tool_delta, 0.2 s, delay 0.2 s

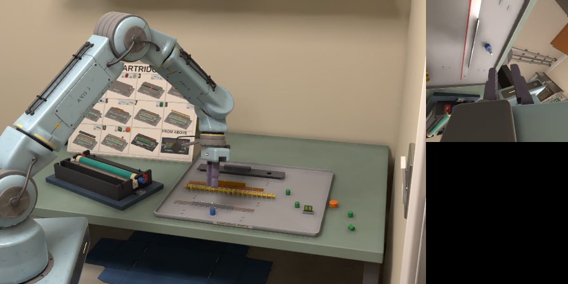R -18 656 1368, -6 93 -36, 34 -32 -89, 22. Base. Camera 1529, -1 37 93, 100 2 0

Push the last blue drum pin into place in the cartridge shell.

R501496501498454464500 B500500500
